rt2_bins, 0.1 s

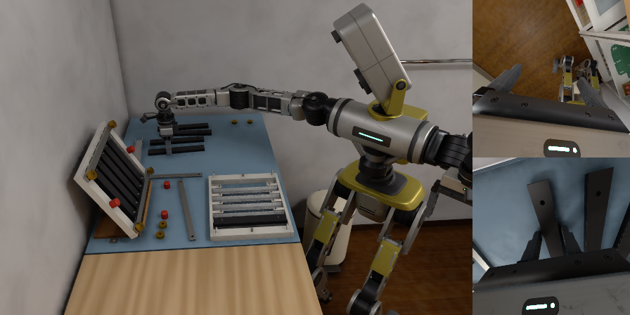R 302 -725 16, 0 0 -100, -63 -78 0, 40. L 300 300 222, 0 0 -100, -7 -100 0, 110. Base. Camera 1129 361 818, -64 -56 -53, -66 75 0

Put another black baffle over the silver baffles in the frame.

0 128 128 128 128 128 128 255 128 128 128 128 128 128 0 128 128 128
